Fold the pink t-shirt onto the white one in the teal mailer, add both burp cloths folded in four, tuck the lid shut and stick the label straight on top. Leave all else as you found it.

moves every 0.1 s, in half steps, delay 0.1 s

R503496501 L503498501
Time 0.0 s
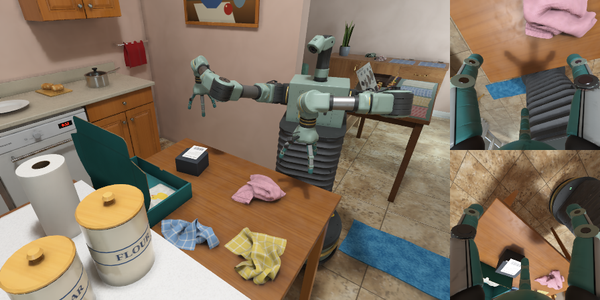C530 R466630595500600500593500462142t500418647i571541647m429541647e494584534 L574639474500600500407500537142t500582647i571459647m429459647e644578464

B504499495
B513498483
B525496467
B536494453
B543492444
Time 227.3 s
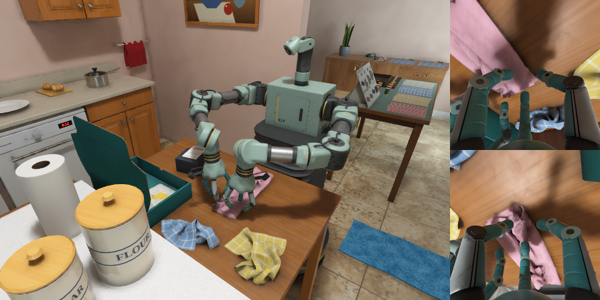C530 R489664451510599492507507599045t500470647i526516647m473515647e472595526 L509664437490599507574512434045t500531647i526485647m474485647e586609436

R498508496506512504500 L498508496497488495500
R499506498504508503500 L499506498498492496500
hold
hold
hold
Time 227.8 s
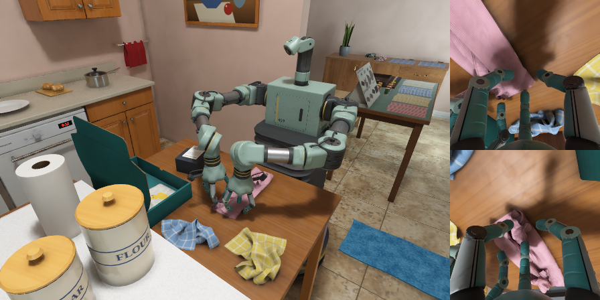C530 R488666450507600495513504599044t500470647i526515647m474515647e474596523 L509666436493600505579509439044t500531647i526485647m474485647e583609438

hold
R502500504 L501500502
R502506504 L501506502
R501512502 L501512502
R501518502 L501518502
R501520502 L503520501
R504520503 L504522503
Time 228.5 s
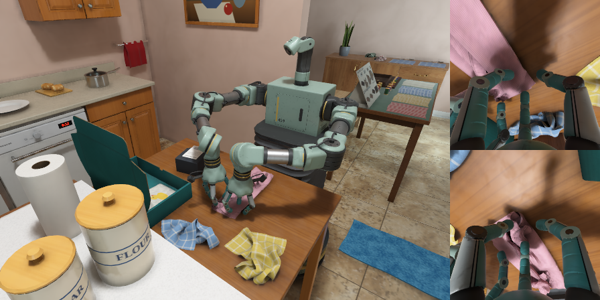C530 R488668450507600495513504599044t500470647i526515647m474515647e474597523 L509668436493600505579509439044t500531647i526485647m474485647e583610438

R504518503 L504518503
R504514503 L502514504
R501508502
L501502502
hold
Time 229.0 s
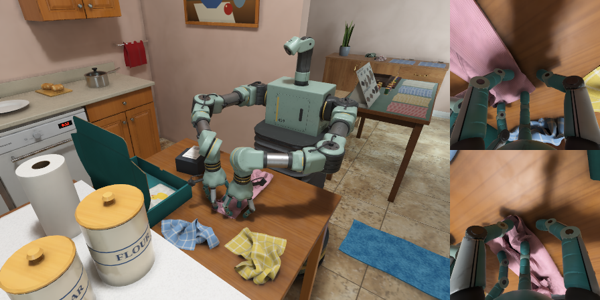C530 R488672451507600495513504599044t500470647i526515647m474515647e474599523 L509672436493600505579509439044t500531647i526485647m474485647e583613438

Li501500500
hold
Rm500501500
Rt500505500i495497500m505498500 Lt500494500i495502500m505503500
hold
Rt500505500i495497499 Lt500494500i495503500m505503500
Rt500505500i495497499m505497500 Lt500494500i495503500m505503500
Rt500505500i495497500m505497500 Lt500495500i495503500m505503500
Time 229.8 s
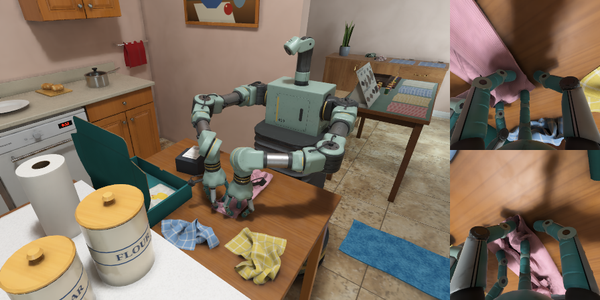C530 R488672451507600495513504599035t500474647i521513647m477513647e474600523 L509672436493600505579509439035t500525647i522487647m477487647e583613438

Rt500505500m505497500 Lt500494500i495503500m505503500
Rt500505500i496498500m505497500 Lt500494500i495503500m505503500
R501500502t500505500i495497500m505497500 Lt500495500i495504500m505503500
Rt500505500i495497500m506497500 Lt500494499i494504499m505503499
Rt500505500i495497500m506497499 Lt500495500i494504499m506504499
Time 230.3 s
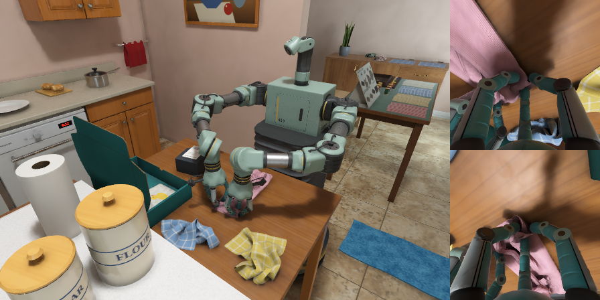C530 R489672451508600495513504599022t500482647i515509647m481510647e474600523 L509672436493600505579509439020t500516647i516490648m484490647e583613438

Rt500505500i495497500m507497499 Lt500495500i494504499
Rt500505500i495497500m507497499 Lt500496500i495504499m505503500
Rt500506499i495497499 Lt500495500i495504499m504503500
Rt500506499i494497499m502500499 Lt500495500i495504499m505503500
Rt500506499i494496499 Lt500495499i494504499m505503499
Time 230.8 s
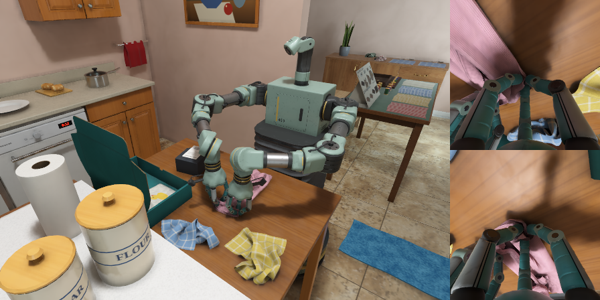C530 R489672451508600495513504599010t500488647i509505647m486507648e474600523 L509672437493600506579509439007t500509647i511493647m489494647e583613438

Rt500501499 Lt500493499i499502499m506503499
Ri494495499 Lt500495499m503501499
Rt500508496i491493494m509496496 Lt500487492i483511489m517510489
Rt500520489i478486482m523488486 Lt500476484i469519477m530518476
Rt500530481i468481468m533482474 Lt500469476i462523464m538523463
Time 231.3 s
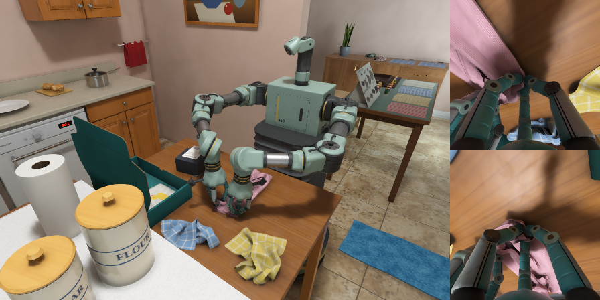C530 R489672450507600495513504599007t500488647i506504648m486507647e474600523 L509672436493600505579509439003t500506648i510493648m491494648e583613438

Rt500531478i465478463m533481470 Li463522465m537522464
Ri466478464
Rm532481472
hold
hold
hold
hold
hold
L503502501
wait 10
R502496504 L503496501
R502490504499500498500 L503490501
R503480505498500496500 L504480503501500502500
R505472506496500496500 L503472505503500505500
